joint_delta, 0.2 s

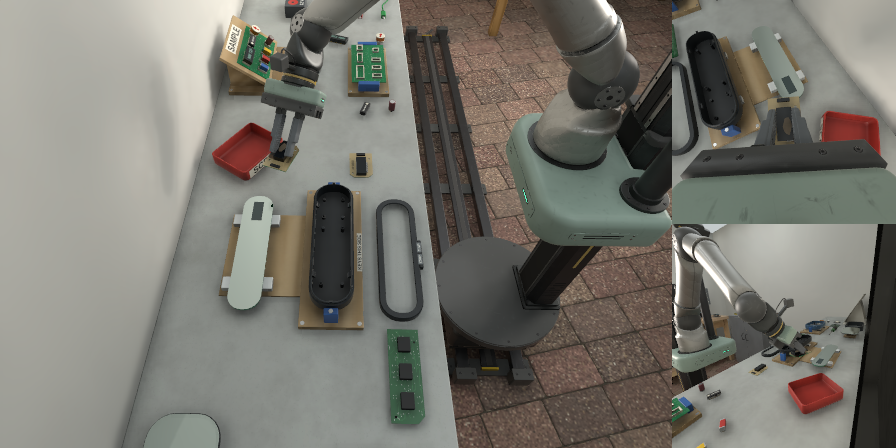R joints 5 38 0 95 60 52 65, 647 98 102, 25 66 -71, 94 -35 0, 21. Torso joints 506. Camera 533 724 709, 1 -59 -81, -100 -2 0

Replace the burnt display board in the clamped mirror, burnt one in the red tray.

R515526483451516483544494
